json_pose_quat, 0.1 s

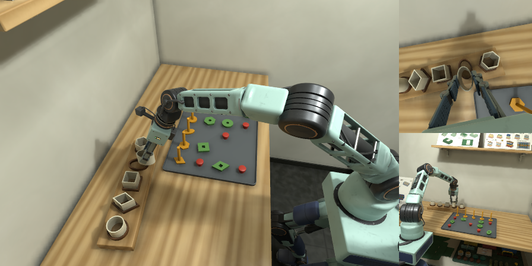R 747 -46 933, 44 7 -90, 13 -99 -1, 37. Base. Camera 454 461 1606, 13 -69 -71, -98 -20 1
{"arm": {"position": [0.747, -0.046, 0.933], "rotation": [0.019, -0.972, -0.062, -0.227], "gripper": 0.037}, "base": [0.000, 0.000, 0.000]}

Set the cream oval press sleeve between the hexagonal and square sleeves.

{"arm": {"position": [0.757, -0.045, 0.930], "gripper": 0.028}}
